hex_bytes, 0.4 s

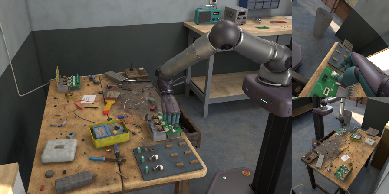R 118 642 974, 1 100 0, 23 0 -97, 11, tips 15 29 125, 15 66 125, 6 43 74, -10 40 66, -21 39 59. Base. Camera 714, 0 46 89, 100 1 0

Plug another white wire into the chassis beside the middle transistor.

5A0AA370C8018067D4E29800800800800800800800800800800800800800800800800800800
